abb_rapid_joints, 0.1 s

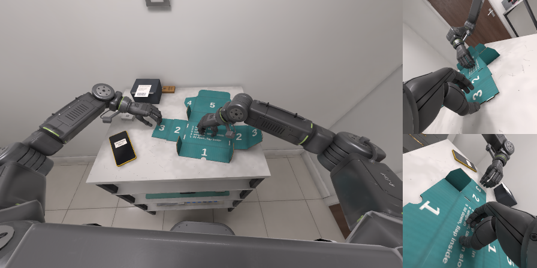R joints 61 32 -74 101 70 -57 -13, 483 -1 865, 7 -1 -100, 25 97 0, 29, tips 14 19 104, 18 60 105, 3 60 105, -10 59 102, -23 62 92. L joints 49 53 -52 78 123 -73 -81, 510 226 882, 1 -35 -94, -2 94 -35, 28, tips 12 -19 104, 18 -60 105, 3 -60 105, -10 -60 102, -23 -62 92. Torso joints 697. Base. Camera 121 4 1358, 59 3 -81, 6 -100 0
T_ROB_R: MoveAbsJ [61.4,32.1,-74.5,101.5,70.3,-56.9,-12.8], vmax, fine, tool0;
T_ROB_R: g_MoveTo 28.6;
T_ROB_R: Set_thumb [13.6,18.6,104.3];
T_ROB_R: Set_index [17.6,59.7,104.8];
T_ROB_R: Set_middle [2.9,59.9,105.3];
T_ROB_R: Set_ring [-10.1,59.5,101.9];
T_ROB_R: Set_little [-23.1,61.7,91.6];
T_ROB_L: MoveAbsJ [49.0,52.7,-52.5,77.9,122.8,-73.0,-81.5], vmax, fine, tool0;
T_ROB_L: g_MoveTo 27.9;
T_ROB_L: Set_thumb [12.2,-19.2,104.3];
T_ROB_L: Set_index [17.7,-59.5,105.5];
T_ROB_L: Set_middle [3.4,-59.9,105.4];
T_ROB_L: Set_ring [-10.5,-60.1,102.2];
T_ROB_L: Set_little [-23.0,-61.7,91.8];
Set_torso [696.5];
Set_base [0.0,0.0,0.0];

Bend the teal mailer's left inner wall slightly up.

T_ROB_R: MoveAbsJ [60.0,31.9,-75.0,100.0,70.1,-55.0,-14.5], vmax, fine, tool0;
T_ROB_R: g_MoveTo 25.9;
T_ROB_R: Set_thumb [7.6,23.7,104.3];
T_ROB_R: Set_index [18.5,64.5,105.9];
T_ROB_R: Set_middle [2.8,59.9,105.3];
T_ROB_R: Set_little [-23.7,61.0,92.2];
T_ROB_L: MoveAbsJ [49.2,52.0,-52.6,76.8,122.7,-73.3,-81.8], vmax, fine, tool0;
T_ROB_L: g_MoveTo 27.8;
T_ROB_L: Set_thumb [12.4,-19.1,104.3];
T_ROB_L: Set_index [17.6,-59.3,105.4];
T_ROB_L: Set_middle [3.4,-59.7,105.3];
T_ROB_L: Set_little [-23.0,-61.6,91.8];
Set_torso [695.4];
Set_base [0.0,-0.1,0.0];
